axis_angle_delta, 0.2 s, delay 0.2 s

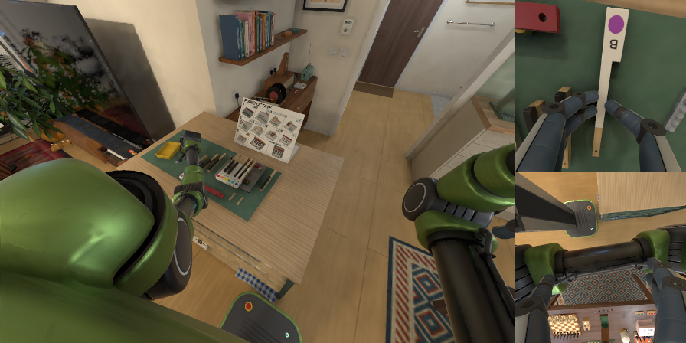R 270 -206 1447, 0 0 -100, 100 0 0, 126, tips 0 -75 146, 12 74 147, -12 74 147. L 533 723 923, 2 -1 -100, -2 100 -1, 8, tips 0 15 145, 12 -10 146, -12 -10 146. Base. Head 30 48. Camera 103 42 1663, 58 33 -75, 50 -87 0

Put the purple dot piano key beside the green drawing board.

right position: 0.0 0.0 0.0; rotation: 0.92 0.40 0.04 0.1
left position: 0.0 0.1 0.0; gripper: 1.4; thumb: 0.0 0.4 0.0; index: 0.0 -0.4 0.0; middle: 0.0 -0.4 0.0
base: 0.0 0.0 0.0
